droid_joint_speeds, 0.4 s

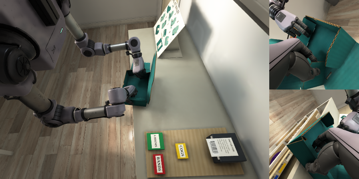R joints -15 -1 113 -149 79 85, 343 -83 840, 33 -10 -94, 6 99 -9, 40, tips 15 18 125, 23 74 125, 5 73 125, -11 40 66, -27 37 59. L joints 2 4 92 -133 86 61, 421 81 845, 42 -15 -90, 35 94 1, 0, tips 15 -32 124, 21 -49 124, 5 -44 63, -12 -41 57, -28 -39 52. Torso joints 673. Base. Camera 389 -488 1559, -3 55 -83, 100 -6 -8

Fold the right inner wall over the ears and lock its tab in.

[0.11, 0.07, -0.09, 0.08, 0.03, -0.03, 0.75, -0.002, 0.004, -0.001, 0.000, 0.000, 0.000, 0.000, 0.000, 0.000, 0.000, 0.000, 0.000, 0.000, 0.000, 0.000, -0.15, 0.01, 0.16, -0.03, -0.19, 0.23, 1.00, 0.000, 0.000, 0.000, 0.000, 0.000, 0.000, 0.000, 0.000, 0.000, 0.000, -0.003, -0.003, -0.001, -0.003, -0.002, 0.000, 0.000, 0.000, 0.000]
